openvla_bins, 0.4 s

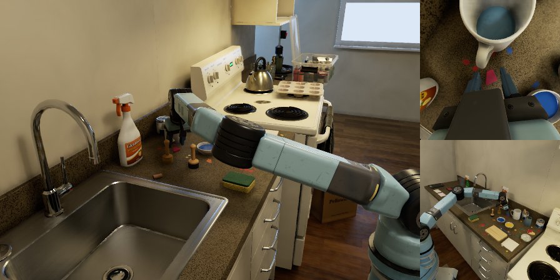R -142 10 1394, -16 72 68, 90 -19 40, 45. Camera 1507, -1 -92 -40

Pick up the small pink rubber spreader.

126 137 136 128 128 128 121
